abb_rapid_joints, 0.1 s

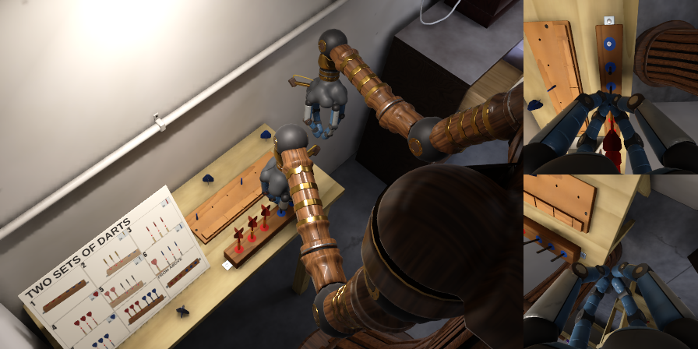R joints 8 22 7 69 10 -110 99, 609 -302 109, -27 28 -92, -40 -90 -16, 14, tips 0 -16 179, 16 0 179, 0 17 179, -16 0 179. L joints -33 8 2 92 0 -99 75, 520 -34 117, 0 0 -100, -73 -68 0, 0, tips 0 7 179, 10 0 180, 1 -11 179, -9 -1 178. Torso joints 712. Base. Camera 46 575 1431, 37 -40 -84, -70 -71 3
T_ROB_R: MoveAbsJ [8.3,22.0,7.0,68.6,9.6,-109.7,99.3], vmax, fine, tool0;
T_ROB_R: g_MoveTo 13.7;
T_ROB_R: Set_thumb [0.0,-16.3,178.8];
T_ROB_R: Set_index [15.9,0.1,178.8];
T_ROB_R: Set_middle [-0.4,17.0,178.8];
T_ROB_R: Set_ring [-16.3,0.0,179.1];
T_ROB_L: MoveAbsJ [-33.4,7.6,1.5,92.1,-0.4,-99.4,75.1], vmax, fine, tool0;
T_ROB_L: g_MoveTo 0.0;
T_ROB_L: Set_thumb [0.0,7.5,178.7];
T_ROB_L: Set_index [9.9,-0.1,179.7];
T_ROB_L: Set_middle [0.7,-10.8,178.8];
T_ROB_L: Set_ring [-8.7,-1.3,177.8];
Set_torso [712.0];
Set_base [0.0,0.0,0.0];

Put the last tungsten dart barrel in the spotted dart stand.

T_ROB_R: MoveAbsJ [8.3,22.0,7.0,68.6,9.6,-109.8,99.3], vmax, fine, tool0;
T_ROB_R: g_MoveTo 14.0;
T_ROB_R: Set_thumb [0.0,-16.3,178.7];
T_ROB_R: Set_index [16.2,0.3,178.7];
T_ROB_R: Set_middle [-0.2,17.0,179.0];
T_ROB_R: Set_ring [-16.6,0.0,179.3];
T_ROB_L: MoveAbsJ [-31.9,7.5,-0.2,91.8,-0.1,-99.0,54.3], vmax, fine, tool0;
T_ROB_L: Set_thumb [-2.0,-3.1,172.0];
T_ROB_L: Set_index [-5.1,0.5,171.6];
T_ROB_L: Set_middle [3.1,6.2,168.0];
T_ROB_L: Set_ring [2.5,-3.0,171.0];
